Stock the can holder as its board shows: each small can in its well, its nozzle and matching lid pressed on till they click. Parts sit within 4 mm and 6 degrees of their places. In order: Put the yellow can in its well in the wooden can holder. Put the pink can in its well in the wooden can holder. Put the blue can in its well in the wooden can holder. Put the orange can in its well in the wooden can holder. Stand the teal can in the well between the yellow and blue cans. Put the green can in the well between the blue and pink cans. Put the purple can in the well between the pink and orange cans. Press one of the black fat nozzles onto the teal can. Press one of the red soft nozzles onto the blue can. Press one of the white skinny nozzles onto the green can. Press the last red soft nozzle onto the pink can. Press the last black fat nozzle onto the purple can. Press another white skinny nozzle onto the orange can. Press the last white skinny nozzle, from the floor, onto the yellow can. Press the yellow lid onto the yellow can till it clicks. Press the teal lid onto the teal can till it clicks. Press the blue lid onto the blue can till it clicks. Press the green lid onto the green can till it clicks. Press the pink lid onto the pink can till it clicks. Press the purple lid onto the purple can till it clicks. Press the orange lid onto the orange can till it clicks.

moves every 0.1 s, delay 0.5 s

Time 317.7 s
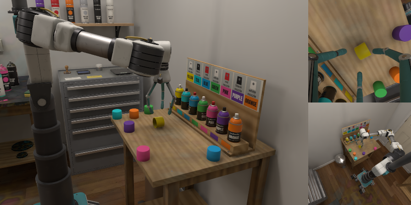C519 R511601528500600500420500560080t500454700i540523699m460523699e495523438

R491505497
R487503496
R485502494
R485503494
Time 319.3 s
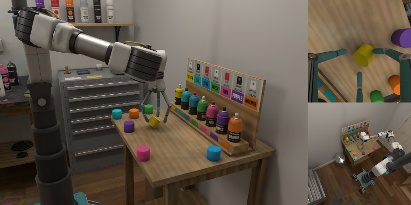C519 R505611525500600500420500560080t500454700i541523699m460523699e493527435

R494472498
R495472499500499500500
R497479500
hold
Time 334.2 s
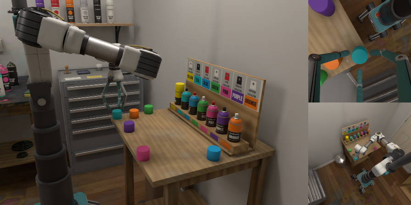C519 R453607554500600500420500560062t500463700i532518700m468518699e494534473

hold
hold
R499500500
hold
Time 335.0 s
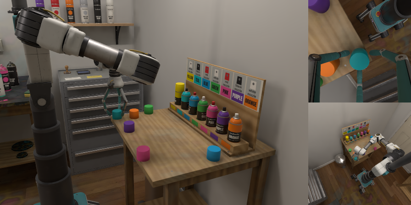C519 R453615554500600500420500560062t500463700i532518700m468518699e492539472

Rt500505500i495497500m504498500
Rt500505500i495497500m504498500
Rt500500499i500499500m504498500
Rt500504499i494496498m505497499
Rt500511497i486491495m512492496
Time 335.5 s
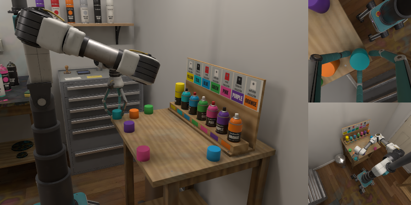C519 R453615554500600500420500560054t500467700i529517700m471517699e492539472

Rt500518496i478488493m519488494
Rt500518495i478487493m520488493
Rm520489494
Rt500516496
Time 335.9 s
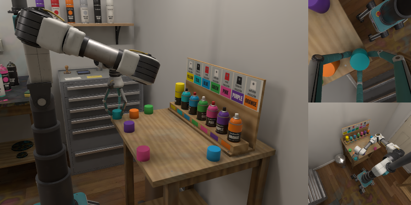C519 R453615554500600500420500560049t500469699i527516700m474515700e492539472

hold
hold
R499487501
R502475501
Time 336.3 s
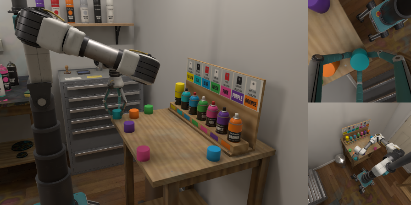C519 R453615554500600500420500560045t500472699i524515699m475515699e492539472

R512460502
R524452502
R540453504
R551459505
R560467506
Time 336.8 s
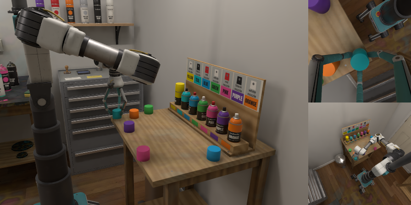C519 R453614554500600500420500560044t500472698i524515699m475515699e493539472

R565471507m520488493
R567473507e506475491
R567473507e505476494
R567473507e504478497
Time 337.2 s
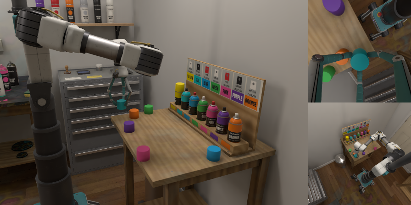C519 R461600555500600500420500560044t500472698i524515699m475515699e495531471

R566473506e503481500
R566474506e503480504
R567473507
R567474507
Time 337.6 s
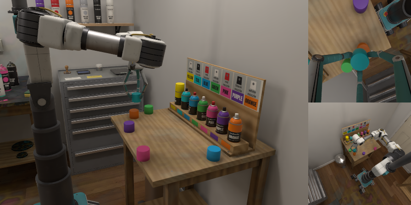C519 R482591557500600500420500560044t500472698i524515699m475515699e498523468

R567473507
R566474507
R566474507
R565476506
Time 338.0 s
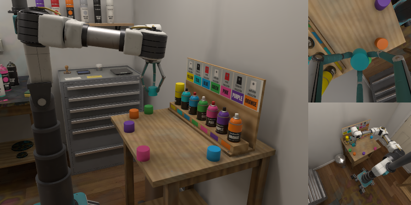C519 R503583559500600500420500560044t500472698i525515699m475515699e499516467

R560480506
R545493504
R528504503
R513509501
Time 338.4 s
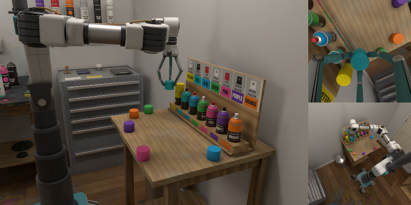C519 R525575562499600500420499560044t500472698i525515699m475515699e499510473

hold
hold
hold
hold
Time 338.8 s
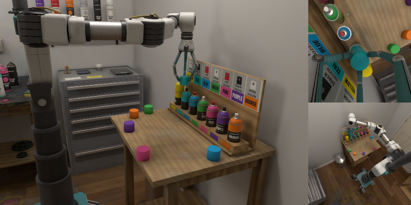C519 R543571563499600500420499560044t500472698i525515699m475515699e498506483

hold
hold
hold
hold
R498507500e500501502
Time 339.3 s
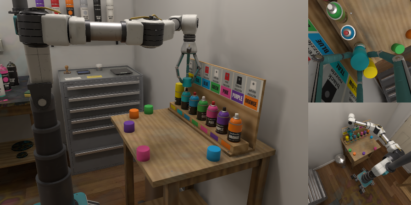C519 R546573563500600500420500560044t500472698i525515699m475515699e497507485

R499515500
R499523500
R499526500t500514497i478489493m520487493
R498525500
R498522500
R498518500i479487493m521489493
R498516500
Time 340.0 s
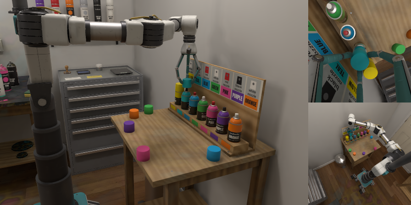C519 R546575563500600500420500560044t500472698i525515699m475515699e497507485

R498513500
R498515500
R499515501i480487494
R499513501t500517496m520489495
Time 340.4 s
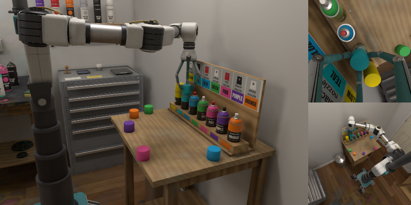C519 R546583563500600500420500560045t500471699i524516699m475514699e497511485

R499508501
R499502500
R498497500
R498493500
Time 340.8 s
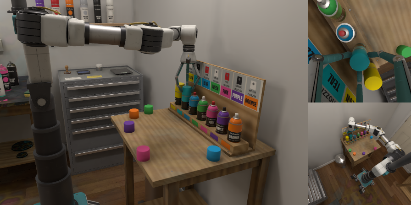C519 R546585563501600500420500560045t500471699i524515699m475514698e497513485

R498490501
R498487501
hold
hold
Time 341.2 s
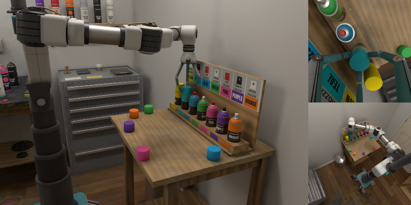C519 R546585563501600500420500560046t500471699i525515699m475514698e496513486

hold
hold
hold
R498502500
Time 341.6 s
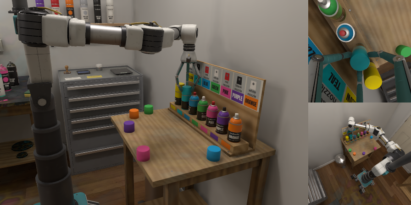C519 R546584563500600500420500560046t500471699i525516699m475515699e497512485

R498507500
R498508500
hold
hold
R498497500
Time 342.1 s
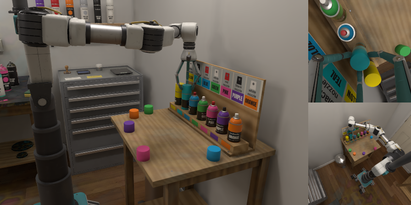C519 R546582563500600500420500560046t500471699i525516699m475515699e497511485

Rt500516496i478486493m520487493
hold
hold
hold
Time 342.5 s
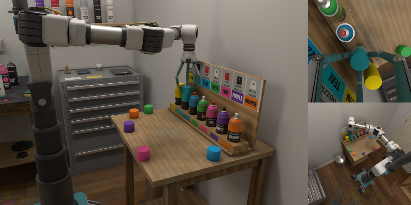C519 R546585563500600500420500560046t500471699i525516699m475515699e497513485

R498499500t500508498i489493497m511494497
Rt500501500i500500501m500500501
Rt500499500i501500500m499500500
Rt500499500i501501500m499501500
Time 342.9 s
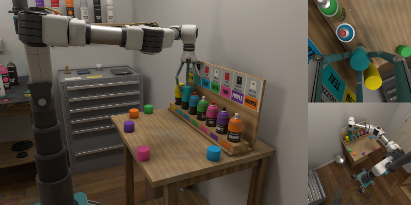C519 R546584563500600500420500560046t500471699i525516699m475514699e497513485

Rt500498499i501501499m499501499
Rt500498500i502501500m498501500
Rt500495500i505502500m496502500
Rm496502500
Ri503501500m497502500
Rt500499501
hold
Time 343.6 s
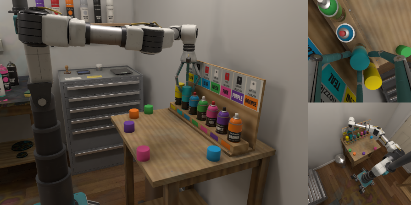C519 R546584563500600500420500560052t500468698i527517699m473516699e497513485

hold
R499486501e500490502
R499473499i501500500
R500458490
R501455477
R504467458
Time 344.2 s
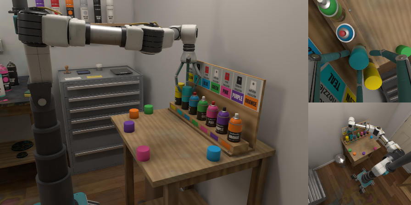C519 R546584563500600500420500560061t500463700i532519699m468518699e497513485

R506488443
R507506434e505506438
R507516431e502510437
R507520430e499511439
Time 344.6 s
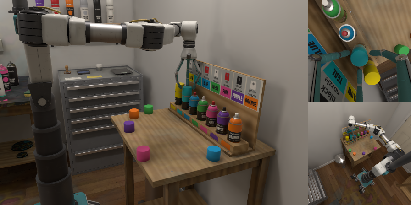C519 R546578563500600500420500560062t500463700i532519699m468518699e497509484

R507522430e495510439
R507523429
R507523430
R507523429
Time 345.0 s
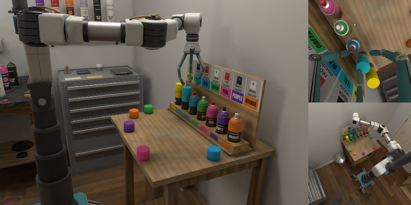C519 R548572547501600500420500560062t500463700i532519699m468518699e500507469

R507522430
R507522430
R507522430
R508522430e482504457
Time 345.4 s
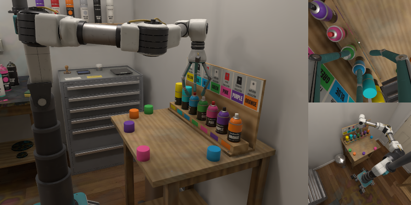C519 R551579525501600500420500560062t500463700i532519699m468518699e499510449

R508522430
R507522429
R507522430
R507522432
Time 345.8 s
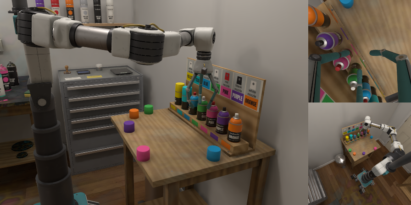C519 R554586503500600500420500560062t500463700i532519699m468518699e495513432

R507523437
R505524453
R502524471
R500517486
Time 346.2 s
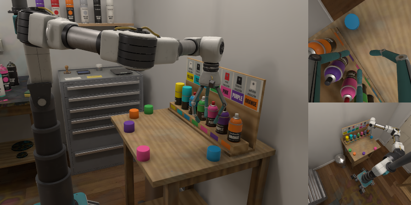C519 R557594480500600500420500560062t500463700i532519699m468518699e489515418

hold
hold
hold
R499499501
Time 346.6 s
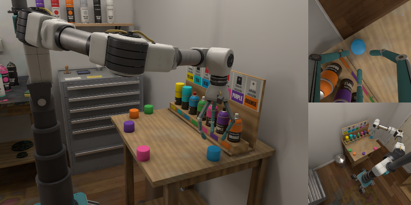C519 R560602460500600500420500560062t500463700i532519699m468518699e484516409

R499499501500499500500
hold
hold
hold
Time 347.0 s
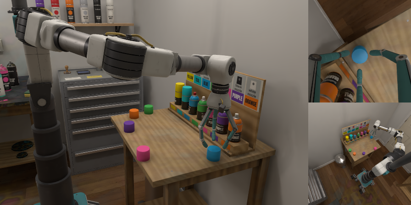C519 R560606456500600500420500560062t500463700i532519699m468518699e483518408

R498508501
R498517501e503504505
R497524501
R498523500
R498516500
hold
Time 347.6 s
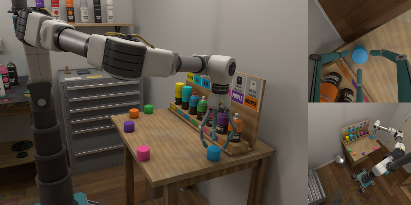C519 R561607456500600500420500560062t500463700i532519699m468518699e483518408

hold
hold
hold
Rt500503500i498499500m502499501
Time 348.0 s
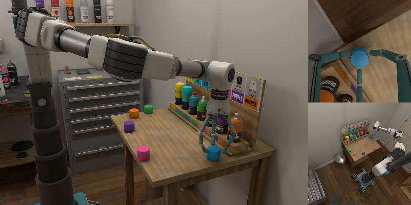C519 R560613457500600500420500560062t500463700i532519699m468518699e483519409

Rt500505500i496497500m504498501
Rt500505500m504498500
Rt500506500i496497500m505497500
Rt500506500i496498500m505497500
Rt500506500i496498500
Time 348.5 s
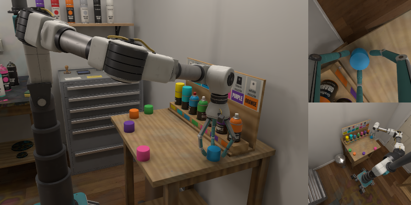C519 R560615456500600500420500560062t500463700i532519699m468518699e483520410

Rt500504499i495497499m505497499
Rt500510497i487492496m513492496
Rt500516495i479487493m521487493
Rt500516495i478487493m522487492
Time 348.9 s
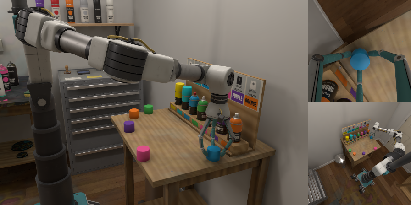C519 R560615456500600500420500560050t500470700i528516700m473516700e483520410

hold
hold
R498486501
R498473502i480488494m520488494
R498455507
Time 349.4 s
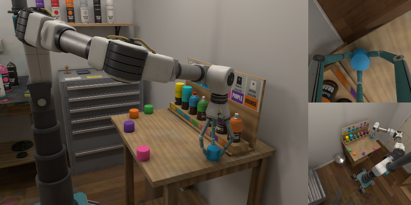C519 R560615456500600500420500560046t500473699i526515699m475515700e483520410

R497445516
R496444531
R495449546
R495458558e518488527
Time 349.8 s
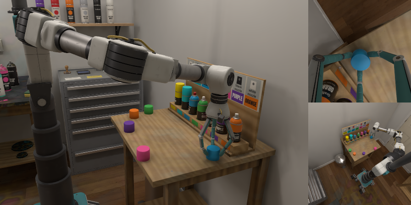C519 R560615456500600500420500560044t500473699i526515699m476515699e483520409

R494465565
R494469568
R493471569
R494472570t500513497i478490493m522488493
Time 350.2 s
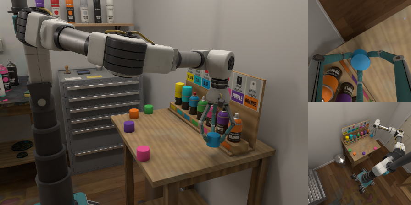C519 R560600460500600500420500560044t500473699i526515699m476515699e484516409

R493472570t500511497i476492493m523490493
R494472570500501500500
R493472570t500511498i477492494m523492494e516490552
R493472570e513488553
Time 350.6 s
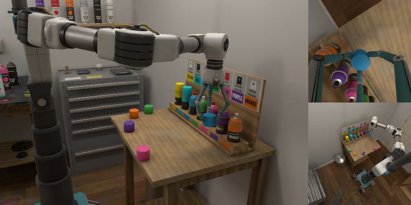C519 R559588479500600500420500560044t500474698i527514699m475514699e489512418

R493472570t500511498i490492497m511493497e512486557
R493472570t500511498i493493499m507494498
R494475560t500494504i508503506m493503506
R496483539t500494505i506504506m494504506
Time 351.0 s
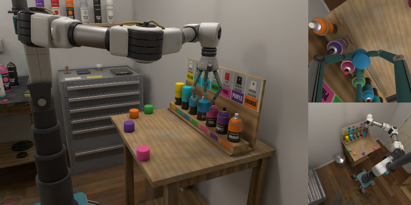C519 R557580501500600500420500560043t500475698i526514699m474513699e495510433

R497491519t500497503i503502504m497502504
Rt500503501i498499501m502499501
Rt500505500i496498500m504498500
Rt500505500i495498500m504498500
